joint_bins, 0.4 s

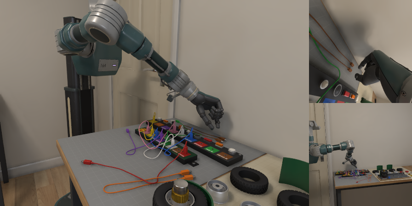R joints 99 21 -126 93 -149 35 -139, 650 13 58, 54 -28 -79, 45 89 -1, 7, tips 15 31 124, 15 62 125, 7 44 74, -10 40 66, -21 39 59. Torso joints 640. Base. Camera 810 -708 293, -50 84 -21, 86 52 3

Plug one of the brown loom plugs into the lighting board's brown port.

118 133 130 127 103 119 126 18 128 128 128 128 128 128 128 128 128 128 128 128 128 128 128 128 128 128 128
